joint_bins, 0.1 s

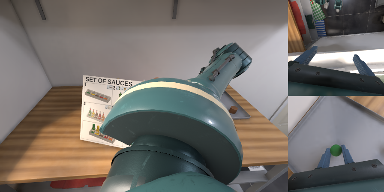R joints 77 121 -136 49 -61 29 37, -150 -859 916, -18 -48 -86, -93 37 -1, 33. L joints 135 35 -114 86 126 -97 46, 459 188 1254, 0 0 -100, 0 100 0, 110. Torso joints 454. Base. Head -76 36. Camera 51 -85 1398, 20 -78 -59, -97 -25 0

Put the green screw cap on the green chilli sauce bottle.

114 135 145 136 129 133 122 54 128 128 128 128 128 128 128 255 128 128 128 128 128 128
